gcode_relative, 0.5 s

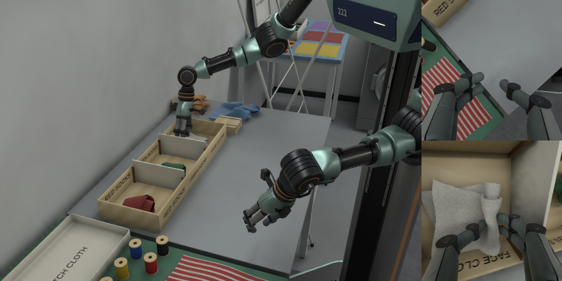R 460 -458 52, 17 18 -97, 65 71 25, 15, tips 0 -16 145, 12 16 146, -12 16 147. L 450 120 107, 15 -41 -90, -99 -3 -15, 25, tips 0 22 146, 12 -21 147, -12 -21 147. Base. Camera 854 809 800, -32 -81 -50, -93 38 -1

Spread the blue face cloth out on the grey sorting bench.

T1 G91 G1 X1.5 Y2.1 Z4.6 A5.7 B-5.1 C-0.3 S32.3
T1 M100 (thumb) 0.0 -5.9 0.3
T1 M100 (index) 0.0 6.4 -0.2
T1 M100 (middle) 0.0 5.4 -0.2
T2 G91 G1 X0.0 Y0.0 Z0.0 A0.0 B0.0 C0.0 S25.4
